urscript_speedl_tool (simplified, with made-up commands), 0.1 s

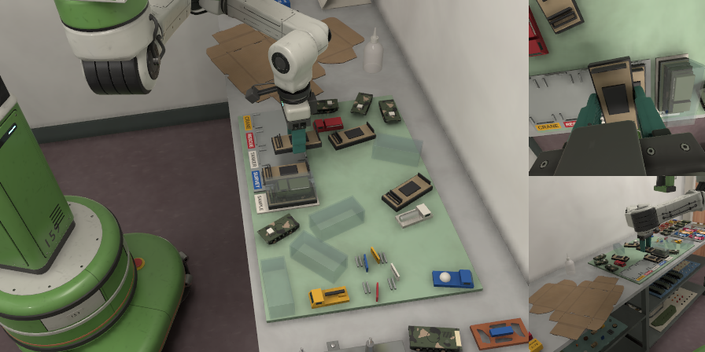R 8 838 939, 0 100 0, 16 0 -99, 47. Base. Camera 935, -6 71 70, 100 8 0

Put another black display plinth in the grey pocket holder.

speedl(in_tool([-0.091, -0.127, 0.055, -0.01, 0.01, 0.16]), a=5)
rq_move(151)
set_base([0.000, 0.000, 0.00])
